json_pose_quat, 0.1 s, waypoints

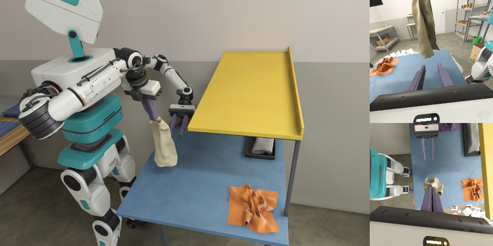R 418 -75 355, 1 29 -96, 99 -11 -2, 2. L 399 122 144, 10 -93 -36, -99 -11 0, 40. Base. Camera 887 -815 841, -36 77 -52, 92 37 -9
{"right": {"position": [0.418, -0.075, 0.355], "rotation": [0.107, -0.738, -0.658, -0.103], "gripper": 0.002}, "left": {"position": [0.399, 0.122, 0.144], "rotation": [0.379, 0.614, -0.551, 0.420], "gripper": 0.040}, "base": [0.000, 0.000, 0.000]}

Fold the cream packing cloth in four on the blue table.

{"right": {"position": [0.418, -0.074, 0.357], "rotation": [0.089, -0.818, -0.559, -0.103], "gripper": 0.000}, "left": {"position": [0.402, 0.109, 0.142], "rotation": [0.387, 0.608, -0.545, 0.427]}}
